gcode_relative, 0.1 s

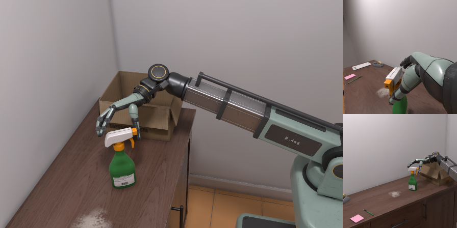R 709 128 202, -8 74 -67, 85 41 34, 96, tips 13 -9 124, 21 104 125, 4 105 125, -13 102 122. Camera 411 763 802, 17 -78 -61, -98 -22 0

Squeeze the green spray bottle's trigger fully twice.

G91 G1 X0.6 Y-6.2 Z9.1
M100 (middle) 0.5 -1.1 0.0
